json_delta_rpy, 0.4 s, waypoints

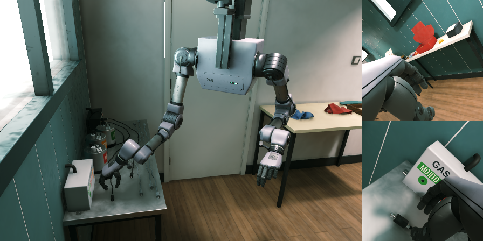R 490 -393 67, -3 -2 -100, 67 -75 -1, 34, tips 15 23 124, 23 71 125, 5 71 125, -11 40 66, -27 38 60. L 290 284 201, 32 -1 -95, -94 14 -32, 34, tips 15 -23 124, 23 -72 125, 5 -72 125, -11 -40 66, -27 -38 60. Base. Camera 1312 387 878, -83 -41 -38, -45 89 3

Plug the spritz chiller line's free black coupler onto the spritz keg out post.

{"right": {"position": {"x": 5.8, "y": 4.1, "z": -19.4}, "rotation": {"roll": 3.9, "pitch": -1.0, "yaw": -1.9}, "thumb": {"thumb_x": 0.0, "thumb_y": -0.3, "thumb_z": 0.5}, "index": {"index_x": 0.1, "index_y": 0.2, "index_z": 0.0}, "middle": {"middle_x": 0.0, "middle_y": 0.2, "middle_z": 0.1}, "ring": {"ring_x": -0.3, "ring_y": -0.1, "ring_z": -0.7}, "little": {"little_x": -0.1, "little_y": -0.1, "little_z": -0.7}}, "left": {"position": {"x": -0.2, "y": -0.3, "z": 0.1}, "rotation": {"roll": -0.1, "pitch": 0.0, "yaw": 0.0}, "thumb": {"thumb_x": -0.1, "thumb_y": -0.1, "thumb_z": 0.0}, "index": {"index_x": -0.3, "index_y": -0.2, "index_z": 0.0}, "middle": {"middle_x": 0.0, "middle_y": 0.2, "middle_z": -0.1}, "ring": {"ring_x": -0.2, "ring_y": 0.0, "ring_z": 0.3}, "little": {"little_x": -0.3, "little_y": 0.1, "little_z": 0.1}}, "base": {"forward": -0.2, "left": -0.1, "turn_left": 0.0}}
